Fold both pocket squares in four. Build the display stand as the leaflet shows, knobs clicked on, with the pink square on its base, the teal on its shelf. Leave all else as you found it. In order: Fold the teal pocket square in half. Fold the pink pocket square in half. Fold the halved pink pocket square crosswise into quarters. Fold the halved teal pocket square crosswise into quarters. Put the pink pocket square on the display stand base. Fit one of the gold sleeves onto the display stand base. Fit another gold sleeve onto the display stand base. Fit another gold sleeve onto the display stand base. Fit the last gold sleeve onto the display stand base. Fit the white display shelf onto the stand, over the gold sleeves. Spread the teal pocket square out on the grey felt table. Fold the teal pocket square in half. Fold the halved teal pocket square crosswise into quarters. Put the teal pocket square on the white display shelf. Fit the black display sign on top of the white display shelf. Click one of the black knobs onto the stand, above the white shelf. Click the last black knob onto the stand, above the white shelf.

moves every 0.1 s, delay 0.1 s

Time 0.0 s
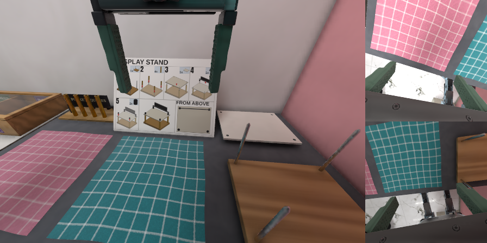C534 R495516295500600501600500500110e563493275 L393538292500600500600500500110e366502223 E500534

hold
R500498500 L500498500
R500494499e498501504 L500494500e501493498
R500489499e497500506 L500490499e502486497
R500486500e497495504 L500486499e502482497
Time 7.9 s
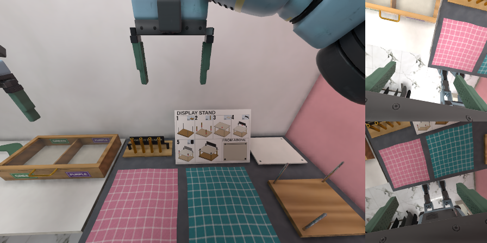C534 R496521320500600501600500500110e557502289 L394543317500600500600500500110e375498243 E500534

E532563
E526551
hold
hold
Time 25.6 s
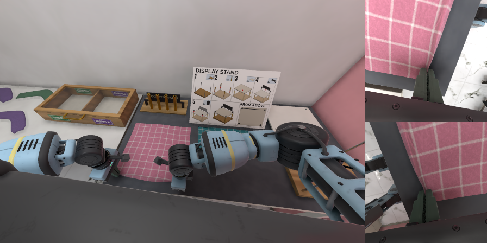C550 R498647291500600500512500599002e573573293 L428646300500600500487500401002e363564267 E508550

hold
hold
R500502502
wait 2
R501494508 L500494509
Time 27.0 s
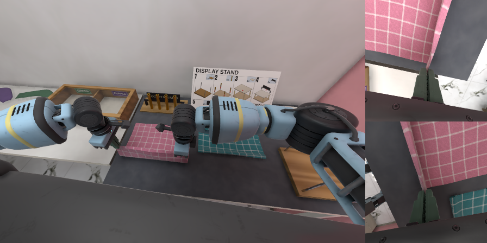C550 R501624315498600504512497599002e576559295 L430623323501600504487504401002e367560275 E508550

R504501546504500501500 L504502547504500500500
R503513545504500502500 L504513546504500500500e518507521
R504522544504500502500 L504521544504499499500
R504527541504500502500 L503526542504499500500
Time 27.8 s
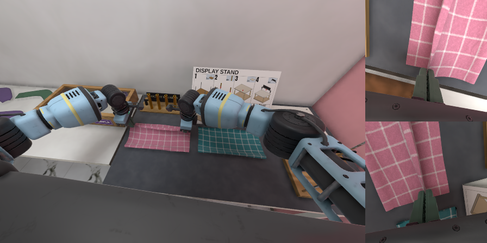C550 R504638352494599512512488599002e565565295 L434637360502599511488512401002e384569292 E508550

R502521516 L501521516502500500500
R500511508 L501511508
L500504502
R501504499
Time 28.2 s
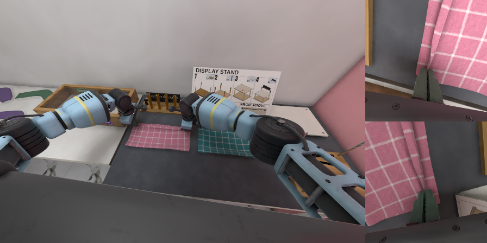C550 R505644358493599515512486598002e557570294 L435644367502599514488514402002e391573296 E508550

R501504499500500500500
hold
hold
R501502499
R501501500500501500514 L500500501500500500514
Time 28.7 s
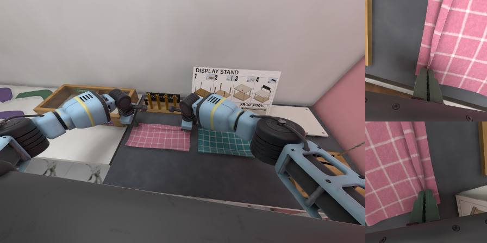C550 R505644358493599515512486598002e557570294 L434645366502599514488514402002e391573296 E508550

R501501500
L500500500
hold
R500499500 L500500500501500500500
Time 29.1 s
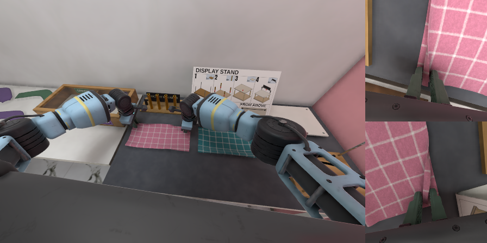C550 R505645358493599515513486598016e558570294 L434645366502599514488514402016e391573296 E508550

R500499503503500499500 L500500503504500500500
R501499507507500499500e505495502 L501499507507500499500
R501499508510500499500 L502499508509500498500
R501498509511500499500 L501498508510500499500
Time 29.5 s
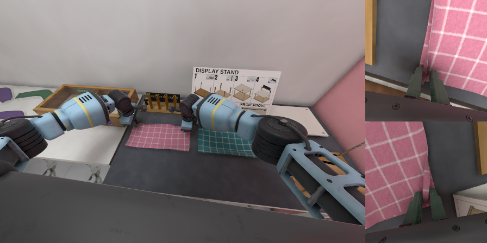C550 R505644359494598520512481597016e559569294 L435644368502598519488520403016e390573295 E508550

R501498509511500499500 L501498509511500499500
R501497510511500498500 L501497510511500498500
R501498510510500498500 L501498509510500498500
R501496508510500499500 L501496508510500499500e494498496
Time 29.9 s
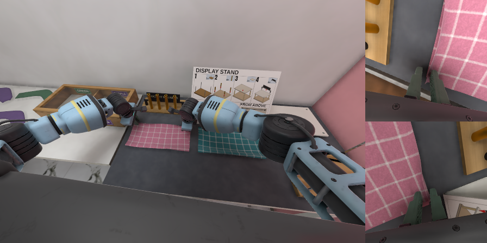C550 R505643363496593536512465593016e562568295 L435643372504594535489535407016e387574292 E508550

R501484501 L500485501
R500473494501503500505 L502472492502499499505
R501473492497512502500 L512469480499492497500
R501481492494521505506 L524475469497484494507
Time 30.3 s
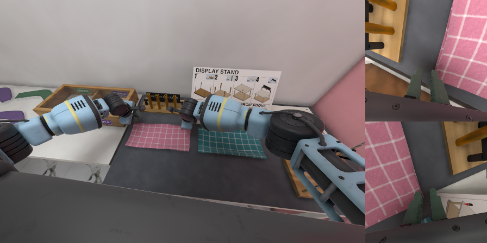C550 R506636364497590544513457589020e566564295 L436636372506590544490544411020e383571290 E508550

R503489495493526507500e494494501 L534485465497478492500
R503495497492527507505e491497501 L539495463496475491506
R502498497492527506500 L542499463495474491500
R502500496492527506504 L542500463495474491506
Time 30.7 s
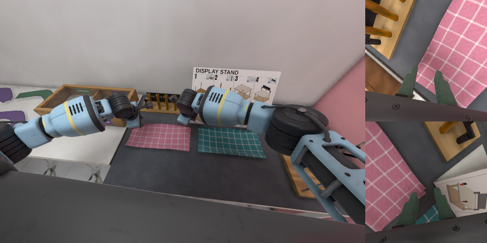C550 R507631362503594535548468582031e564562296 L449629358503591541522540411033e384573291 E508550

R502499498493527507500 L542498462496474490500
R502501498492527507505 L542499462496474490507
R502501498492526507500 L542499462496474490500e530520508
R501501497493526506505 L542499464496474490505e534520507
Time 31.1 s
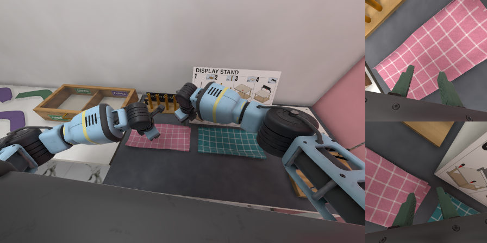C550 R508630361505597522580483557040e559563296 L468629341501593537560529425046e394582293 E508550

R501501498493527506500 L543500469497473491500
R501500498492526506505 L544500475497473491500
R501501498492526506500 L546502489499473491500
R500500499493526506500 L546504504501474493500
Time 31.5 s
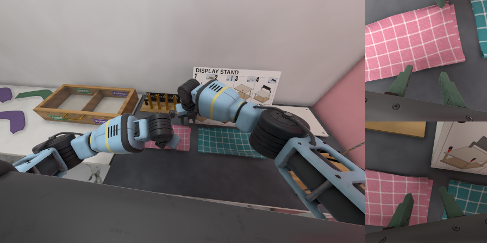C550 R508631360501600509598497522050e555565295 L487628327501594533588515455051e411592296 E508550

R500501499494521505500 L538505511501479495500
R500501499496514504500 L527504511501485496500
R500500499498508502500 L514502507501492497500
R500499500500502501503 L504500503
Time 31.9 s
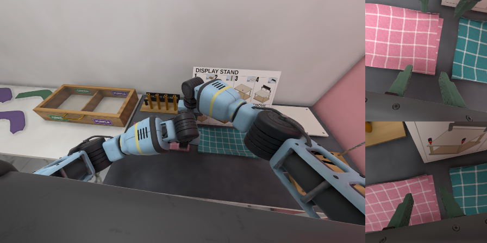C550 R508631359495600501599505489050e553565295 L503630330498594534599507486051e430597296 E508550

R500500500500500500500
hold
hold
hold
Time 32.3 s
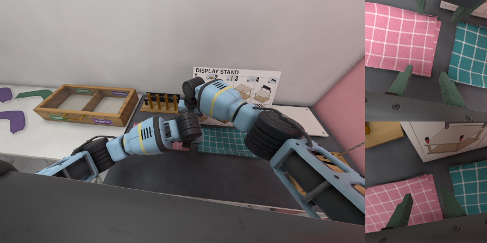C550 R508631359494600500599506487053e553566295 L505630331499594534599506488051e431597296 E508550

R501499500
R502499500e504496501 L501500499 B500500502
R504500500 L503500499500501500500 B501500504
R505500499500501500500 L505500499 B501500505
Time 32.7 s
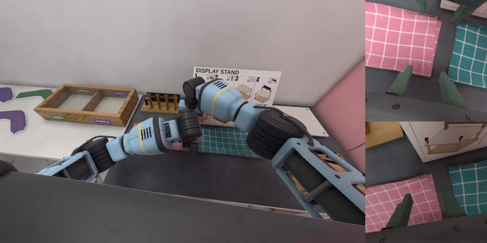C550 R509631359494600501599506487053e554565295 L505630330499594534599506488051e431597296 E508550

R506501498500502500500 L506501499500501500500 B501500506
R509500498500502500500 L506501498500502500500 B501500508
R510500498500502500500 L507500498500503500500 B501500510
R511500498500502500500 L509499498e506496503 B502499512
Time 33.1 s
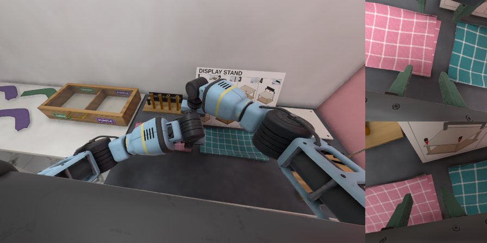C550 R512631358494600501599506485053e559565295 L507630330500594535599506485051e433597297 E508550

R512500497500503500500 L511500497500502500500 B502499513
R515500496500503500500 L512500497500503500500 B502500515
R516500495500503500500 L512500496500504500500 B502500516
R516499495500503500500 L512499496500504500500 B503500517
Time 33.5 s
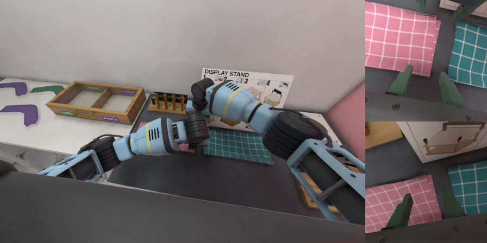C550 R518631356494600501598506481053e566566294 L512630329501594534598506481051e437596297 E508550

R517500495500504500500 L514500495500504500500 B503500518
R519501494500504500500 L515501495500504500500 B503499520
R520500493500504500500 L515500494500504500500 B503499521
R520500492500504500500 L516500493500504500500 B503499521
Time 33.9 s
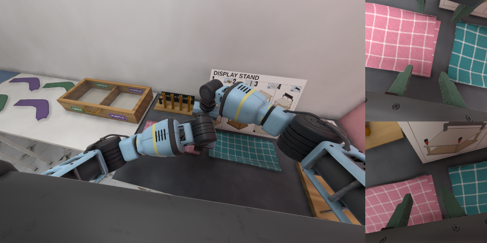C550 R526631354494600502597506475053e576567293 L518630326503594534597506475051e442596297 E508550

R520500492500505500500 L516500493500504500500 B503500522
R521500492500505500500e523498494 L516500493500504500500 B503500523
R521500492500504500500 L517500492500505500500 B504500523
R521500491499504500500 L517500492500505500500 B504499523
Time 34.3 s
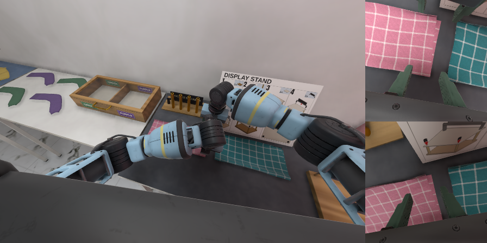C550 R535631350494600503595506468053e587568290 L526630323505594534595506469051e447595297 E508550

R522501490499505500500 L517500492500505500500 B503499524
R522499489500505500500 L517500491500505500500 B503500524
R521499488500505500500 L516500490500505499500 B504500524
R520500489500505500500 L515500491500505499500 B504499524
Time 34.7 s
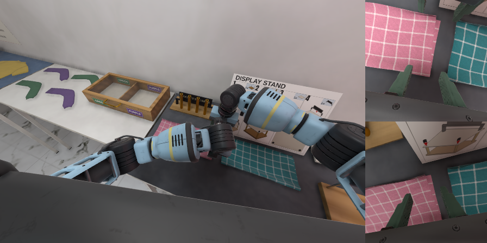C550 R544631346494600503592506461053e596568286 L533630319507594534592506462051e453595296 E508550

R520501489500505500500 L516500491500504500500e512496500 B503499524
R520500489500504500500 L516500490500504500500 B503500523
R519499488500504500500 L515499489500505500500 B503500522
R518500489500504500500e518496489 L514500490500505500500 B503499522
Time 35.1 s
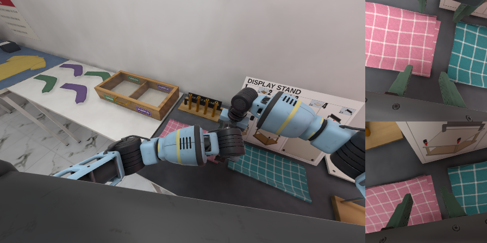C550 R553631341494600503589506455053e605568280 L540630315510594533589506455051e458594296 E508550

R518501489500505500500 L514500491500504500500 B504499522
R517500489500504500500 L513501491500504500500 B504500520
R516500489499504500500 L512500491500504500500 B503500519
R514500489499504500500 L511500491500503500500 B502500518
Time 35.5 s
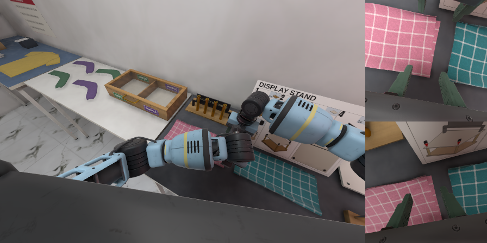C550 R561631335494600503586506449053e613567275 L546630311512594532586506449051e463593294 E508550

R513500489500503500500 L511500491500503500500 B502500517
R513500490500503500500 L510500491500503500500 B502499516
R512500492500503500500 L509500492500503500500 B502499515
R510500492500503500500 L508500494500503500500 B502500513
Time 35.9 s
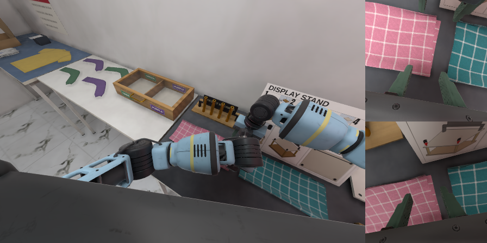C550 R567631331495600503583506445053e618567270 L551630307514594532584506445051e467593293 E508550

R508500493 L506500494500503500500 B502500511
R507500494500502499500 L505500495 B502500510
R506500495 L505500496500501500500 B501500509
R505500496500501500500 L504500497500501500500 B501500507
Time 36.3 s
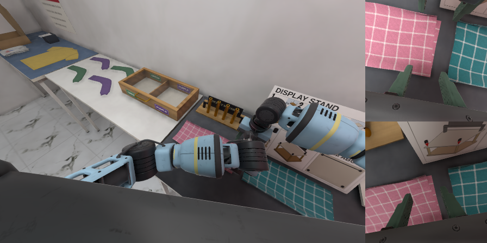C550 R570631328495600504581506442053e622567267 L553630305515594531582506443051e469593291 E508550

R504500496 L503500497500501500500 B501500505
R502500498500501500500 L502500498 B501500503
R501500499
hold
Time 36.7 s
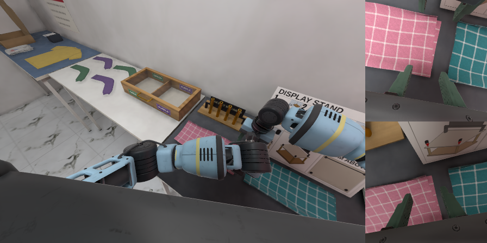C550 R572631327495600504580506441053e623567266 L555630304515594531581506442051e470593291 E508550

hold
hold
hold
R500505500500500500483 L500504500500500500485
R499518500 L499517498
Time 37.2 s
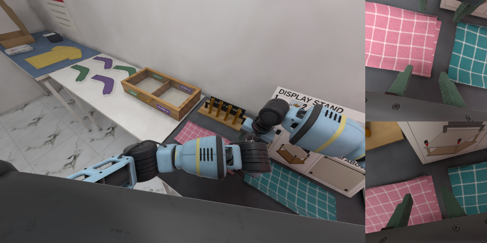C550 R572631326495600504580506441053e623567266 L555630304515594531581506442050e470593291 E508550

R498530499 L498529496
R498532500 L498531497
R499527500 L499526499
R500520500 L500519500
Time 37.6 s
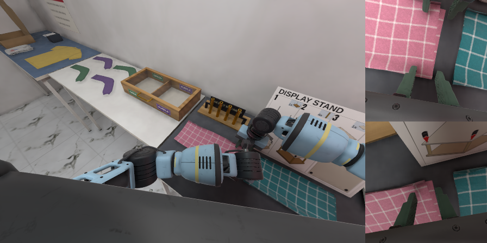C550 R571643326495600504580506441036e621572266 L554642302515594531581507442036e468597288 E508550

R500511500 L500512501
R500505500 L500507501
R500505500
hold
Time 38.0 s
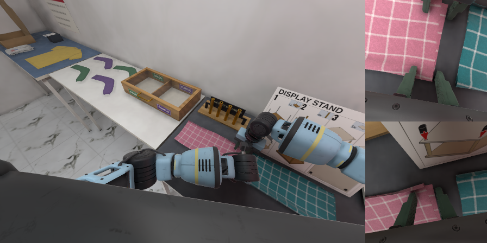C550 R571647327496600504580506441036e620574266 L554645303516594531581506442035e468598287 E508550

hold
R499505500500500501494 L500506501500500501495
R498504501 L498505502
R497503502501500501490 L495504503500499502493
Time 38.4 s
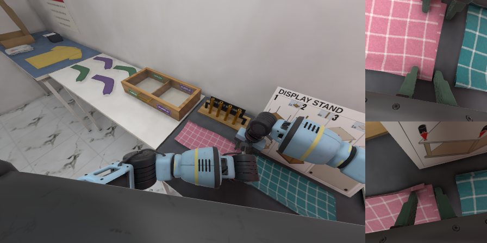C550 R572647326497600503580505441031e620574266 L555645303516594531581505441030e468598287 E508550

R495502504 L494504504
R494502504500500502490 L494504505500500501490
R494501504500500502490 L493504506501500501490
R496502503500500500495 L495503504501500501496
